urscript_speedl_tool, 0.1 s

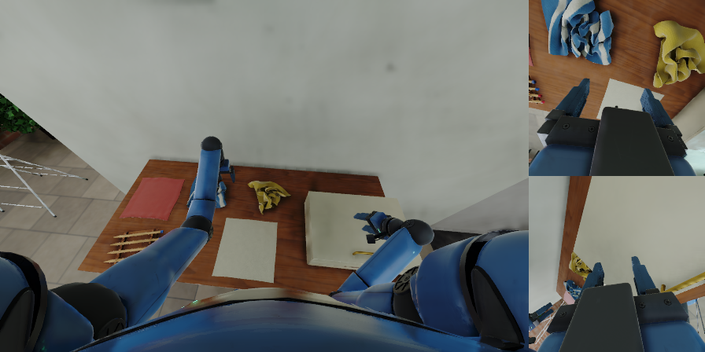R 412 713 287, -19 85 49, 57 50 -65, 52. L -203 702 500, 0 100 0, 100 0 4, 94. Base. Camera 947, 0 80 60, 100 0 0

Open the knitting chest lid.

speedl(in_tool([-0.001, 0.113, -0.050, 0.19, 0.00, 0.58]), a=5) # right
rq_move(127) # right
speedl(in_tool([0.000, 0.000, 0.000, 0.00, 0.00, 0.00]), a=5) # left
rq_move(0) # left
set_base([0.000, 0.000, 0.00])
